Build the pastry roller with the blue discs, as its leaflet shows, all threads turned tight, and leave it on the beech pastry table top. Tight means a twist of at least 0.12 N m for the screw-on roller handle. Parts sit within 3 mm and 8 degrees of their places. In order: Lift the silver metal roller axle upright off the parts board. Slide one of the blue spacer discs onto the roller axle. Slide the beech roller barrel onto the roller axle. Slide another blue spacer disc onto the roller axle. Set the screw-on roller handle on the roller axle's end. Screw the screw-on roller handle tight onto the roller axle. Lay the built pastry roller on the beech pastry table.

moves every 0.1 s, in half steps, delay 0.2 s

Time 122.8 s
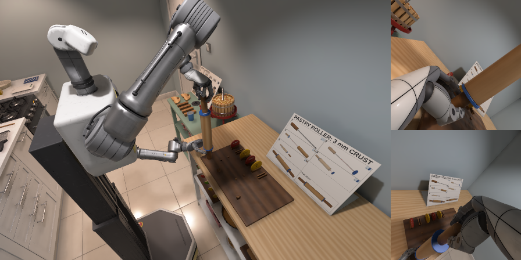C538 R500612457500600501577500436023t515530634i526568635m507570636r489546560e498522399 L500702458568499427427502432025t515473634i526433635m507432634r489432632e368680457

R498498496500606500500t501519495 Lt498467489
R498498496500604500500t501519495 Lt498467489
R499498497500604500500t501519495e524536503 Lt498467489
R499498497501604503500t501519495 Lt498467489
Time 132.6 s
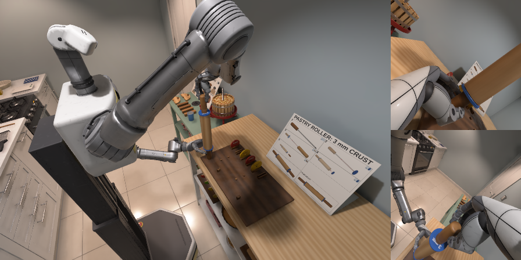C538 R500612457500600500450500587026t515529634i528573636m507570635r489547560e512519361 L500702458568500426426502432024t515472634i525432635m507431635r489432632e368680457

Rt499494500i499504500r500498506 Lt498468489
Rt499497500i499502500m500504500r500497507 Lt498469489
Rt500499500r500498507 Lt498469489
R498488499501502503500t499497500i499503500m500505501r500499505 Lt498469489
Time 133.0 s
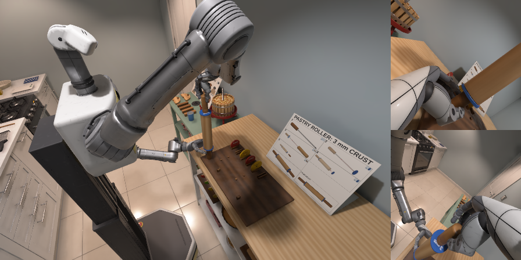C538 R500612457500600500450500587036t514524634i527577636m507576635r489545565e512519361 L500702458568500427427502432024t515472634i525432635m507431635r489432632e369680457

R499478497501504505500t499493500i499507500m500508500 Lt498469489
R502462497502506508500t498490500i499510500m500510500r500500502 Lt498469489
R504452493503508511500t498489500i500511500m500511500 Lt498469489
R511452485503512515500t498489500i500511500m500511500 Lt497469489
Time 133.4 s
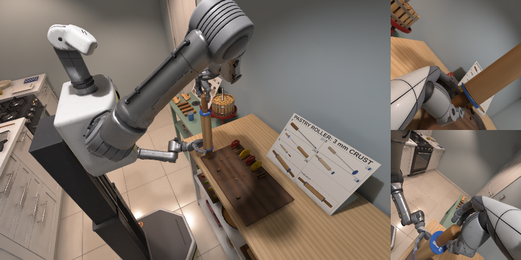C538 R500607457497600501453497588049t513519634i526583636m507584635r489544570e511518359 L500702458568500427427502432024t515472634i525432635m507431635r489432632e368680457

R519462472504514521500t499491500i500509500m500509500 Lt497469489
R532476458505518524500 Lt497469489
R540490447504520525500 Lt497469489
R544496440504522525500 Lt497469489
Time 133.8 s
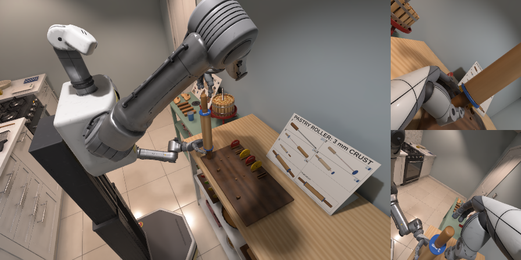C538 R505599450481598506465488593072t511507634i526595636m507595635r489544571e513519348 L500702458568499427427502432024t515472634i525432636m507431635r489432632e369680457

R544500440504522525500 Lt497469489
R540508444504522525500 Lt497469489
R535516453504522525500 Lt497469489
R525528466504524525500 Lt497469489
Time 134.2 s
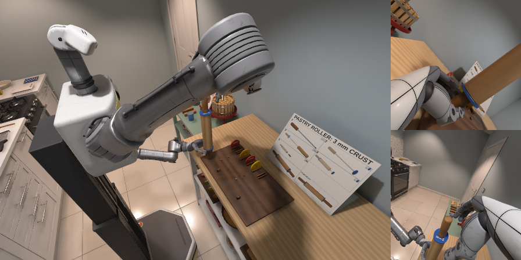C538 R513599440466593513482480596073t511507634i526595636m507596635r489544571e515527332 L500702458568500427427502432024t515472634i525432635m507431635r489432632e368680457

R518542478504524525500 Lt497469489m499511495
R510552487504524525500e521554473 Lt497469489
R505558491505524526500e521562475 Lt497469489
R504560493505524526500e522572471 Lt497469489m500511495
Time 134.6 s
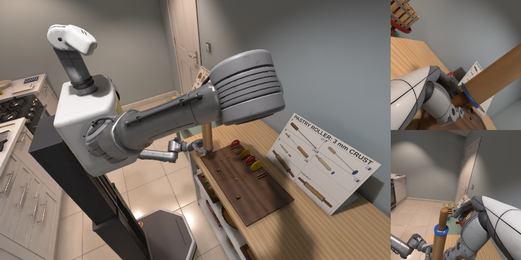C538 R517607434452585522503476597073t511506634i526595636m507596635r489544571e519537324 L500702458568500427427502432024t515472634i525432635m506431635r489432632e368680457

R503562495508524526500 Lt497469489
R501560494508522526500 Lt497469489
R502560492508522526500 Lt497469489
R501560494509522528500 Lt497469489
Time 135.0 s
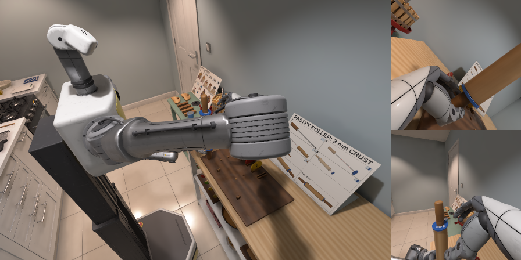C538 R518620433441573536524474593073t511506634i526595636m507596635r489544571e523554317 L500702458568500427427502432024t515472634i525432635m506431635r489432632e368680457

R499560495511522529500 Lt497469489
R499560495512522528500 Lt497469489
R499558495512522528500 Lt497469489
R495558497511520529500 Lt497469489
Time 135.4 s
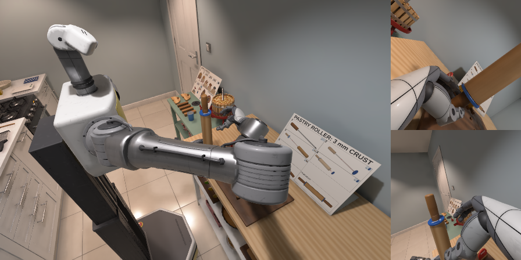C538 R518632433434557550544475586073t511506634i526595636m507596635r489544571e524574310 L500702458568500427427502432024t515472634i525432635m507431635r489432632e368680457

R491558504511520529500 Lt497469489
R487558511512520528500 Lt497469489
R485556514512520528500 Lt497469489
R481556517510518527500 Lt497469489i498518493
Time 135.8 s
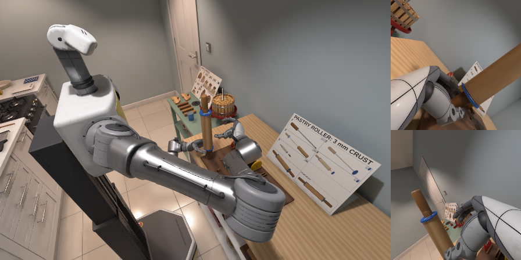C538 R517644433432537563560479577073t511506634i526595636m507596635r489544571e520596305 L500702458568500427427502432024t515472634i525432635m507431635r489432632e368680457

R479556520510518527500 Lt497469489
R478556522509518528500e460608504 Lt497469489
R478556522511518529500 Lt497469489
R479554525510516527500 Lt497469489
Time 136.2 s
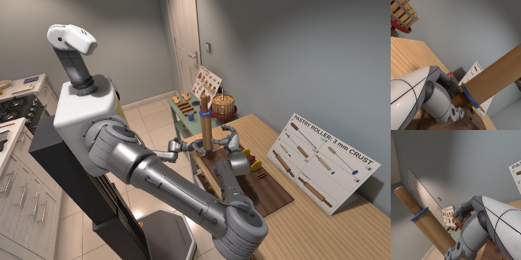C538 R514656438435519574573488567073t511506634i526595636m507596635r489544571e513619304 L500702458568500427427502432024t515472634i526432635m507431635r489432632e368680457

R479550525507516523500 Lt497468489
R477540528506512517500 Lt497468489
R474528529504508514500 Lt497468489
R474516533502506508500 Lt497468489
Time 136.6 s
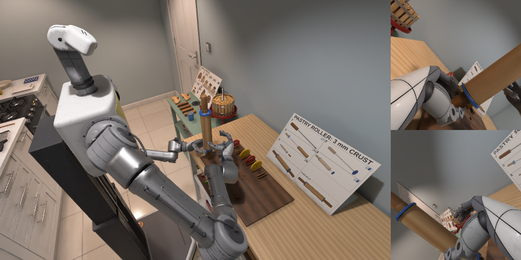C538 R509666444442502581581498558073t511506634i526595636m507596635r489544571e503638307 L500702458568500427427502432024t515473634i526432635m507432635r489432632e368680457

R473506538 Lt497468489
R473500538 Lt497468489
R473498535 Lt497468489
R479500527 Lt497468489
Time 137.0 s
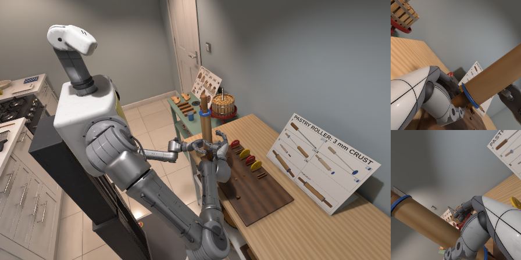C538 R504668452443500582582500557073t511506634i526595636m507596635r489544571e491653312 L500702458568500427427502432024t515473634i526432635m507432635r489432632e368680457

R484500519 Lt497468489
R491498511 Lt497468489
Lt498468489
Lt498468489
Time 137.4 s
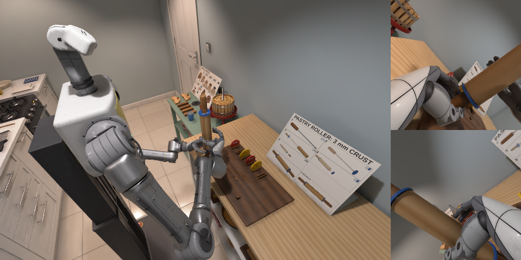C538 R501668455443500582582500557073t511506634i526595636m507596635r489544571e483661316 L500702458568500427427502432024t515473634i526432635m507432635r489432632e369680457

R498500499t500501500m500499500 Lt498468489
Rt501504500i500497500m500495500 Lt498468489
Ri500496500 Lt498468489
Rt501504500m500495500 Lt498468489
Rt501504500i500496500m500495500 Lt498468489
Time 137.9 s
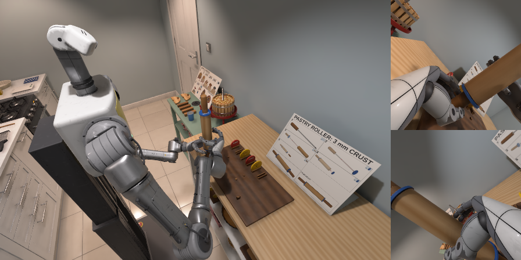C538 R501668455443500582582500557069t512508634i526594636m507593635r489544571e482661316 L500702458568500427427502432024t515473634i526432635m507432635r489432632e369680457

Rt501504500i500496500m500495500 Lt498468489
Rt501504500i500496500m500495500 Lt498468489
Rt501504500i500495500m500495500 Lt498468489
Rt501504500i500495500m500495500 Lt498468489
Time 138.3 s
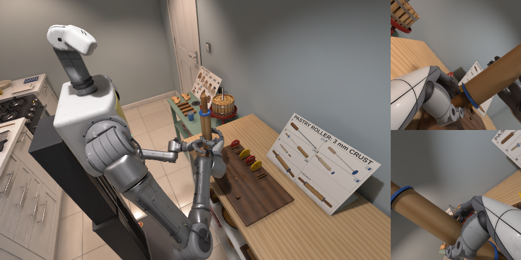C538 R501668455443500582582500557059t512513634i526589636m507587635r489544571e482661316 L500702458568500427427502432024t515473634i526432635m507432635r489432632e369680457

Rt501504500i500495500m500495500 Lt498468489
Rt500499500i500495500m500501500 Lt498468489
Ri500494500m500501500 Lt498468489
Rt500505499i500498499m500497499 Lt498468489
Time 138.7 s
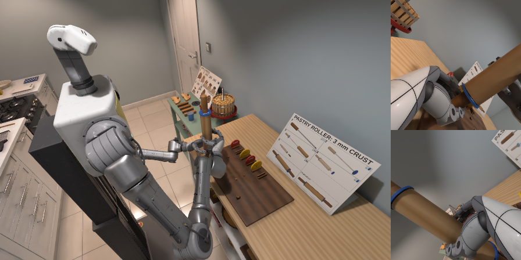C538 R501668455443500582582500557052t513515634i526583636m507583636r489544571e482661316 L500702458568500427427502432024t515473634i526432635m507432635r489432632e369680457

Rt502520497i499493498m500490497r500500498 Lt498468489
Rt503533493i499487497m499484496r500500497 Lt498468489
Rt503536491i498484497m499483495r500500497 Lt498468489
Rt503535491i498483497m499482495r500500497 Lt498468489
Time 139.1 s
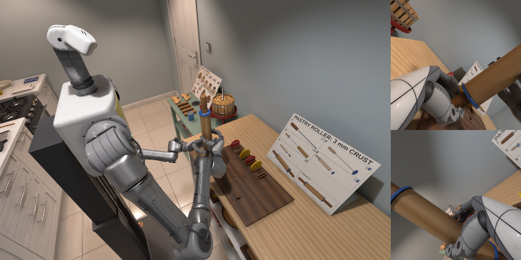C538 R501668455443500582582500557050t513516634i526582635m507582635r489544570e482661316 L500702458568500427427502432024t515473634i526432635m507432635r489432632e369680457

Rt503535491i498482497r500500497 Lt498468489
Rt503535491r500500497 Lt498468489
Rt503535491r500501497 Lt498468489
Rt503535491r500501497 Lt498468489
